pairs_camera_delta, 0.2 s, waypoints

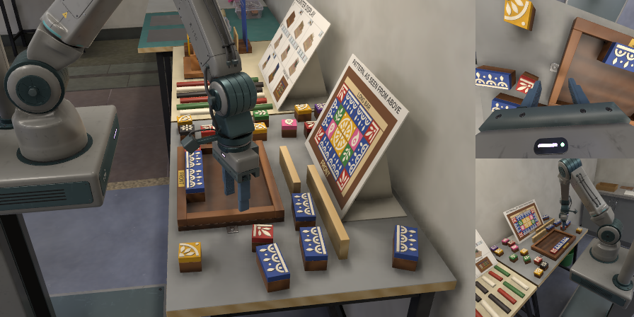R -3 77 953, 3 85 52, -46 -45 76, 53. Base. Camera 640, -3 -86 -52

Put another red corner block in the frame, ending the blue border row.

position x=+28 y=+20 z=-29 rotation rx=+0.6 ry=+17.6 rz=+10.6
